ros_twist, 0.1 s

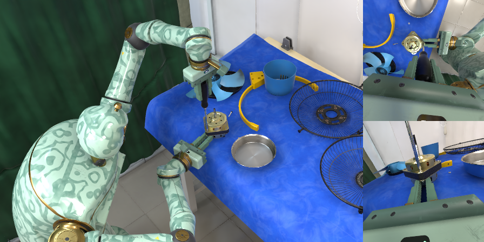R 523 287 22, 53 85 0, 85 -53 -1, 13. L 529 291 228, -1 0 -100, -69 -72 0, 29. Camera 741 -851 1253, -18 69 -70, 98 14 -12

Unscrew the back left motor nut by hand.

right_twist: {linear: {x: 0.000, y: 0.000, z: 0.000}, angular: {x: 0.00, y: 0.00, z: 0.00}}
right_gripper: {position: 0.013}
left_twist: {linear: {x: -0.007, y: -0.008, z: 0.000}, angular: {x: 0.06, y: -0.01, z: -2.02}}
left_gripper: {position: 0.000}
